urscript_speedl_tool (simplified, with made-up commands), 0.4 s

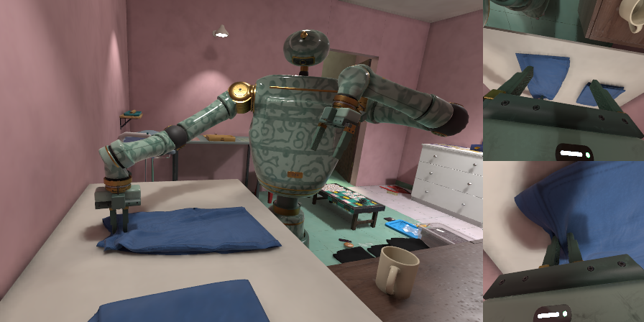R -321 369 649, -1 100 0, 91 1 40, 16. L 248 113 704, -30 95 -8, 24 -1 -97, 110. Base. Camera 1227, 2 22 97, 100 -7 0

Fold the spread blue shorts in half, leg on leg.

right: speedl(in_tool([-0.001, 0.010, -0.001, 0.00, 0.01, 0.00]), a=5)
right: rq_move(239)
left: speedl(in_tool([0.000, 0.000, 0.000, 0.00, 0.00, 0.00]), a=5)
left: rq_move(0)
set_base([0.000, 0.000, 0.000])
